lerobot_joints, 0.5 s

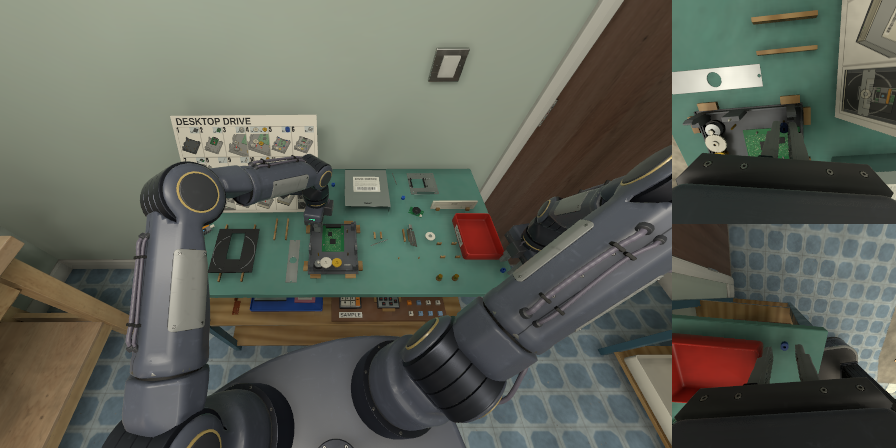R joints 62 27 1 100 -17 37 -134, 257 -575 37, 0 0 -100, -100 8 0, 32. L joints -21 71 19 66 -41 62 -60, 521 -91 40, 0 1 -100, 91 -42 0, 11. Torso joints 541. Base. Head -15 54. Camera 43 -21 724, 56 -15 -81, -26 -97 0
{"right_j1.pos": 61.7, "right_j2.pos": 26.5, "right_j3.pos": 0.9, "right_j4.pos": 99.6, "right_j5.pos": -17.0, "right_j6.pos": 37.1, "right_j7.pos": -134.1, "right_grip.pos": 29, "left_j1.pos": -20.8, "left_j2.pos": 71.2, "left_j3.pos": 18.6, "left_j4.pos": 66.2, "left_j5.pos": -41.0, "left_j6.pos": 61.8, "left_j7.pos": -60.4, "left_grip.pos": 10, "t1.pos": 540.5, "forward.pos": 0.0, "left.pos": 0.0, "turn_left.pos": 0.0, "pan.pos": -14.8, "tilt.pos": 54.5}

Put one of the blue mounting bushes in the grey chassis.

{"right_j1.pos": 61.6, "right_j2.pos": 28.3, "right_j3.pos": 0.6, "right_j4.pos": 99.8, "right_j5.pos": -17.6, "right_j6.pos": 35.2, "right_j7.pos": -133.5, "right_grip.pos": 20, "left_j1.pos": -20.7, "left_j2.pos": 72.6, "left_j3.pos": 18.2, "left_j4.pos": 66.0, "left_j5.pos": -41.4, "left_j6.pos": 60.6, "left_j7.pos": -60.2, "left_grip.pos": 0, "t1.pos": 540.5, "forward.pos": 0.0, "left.pos": 0.0, "turn_left.pos": 0.0, "pan.pos": -14.8, "tilt.pos": 54.4}
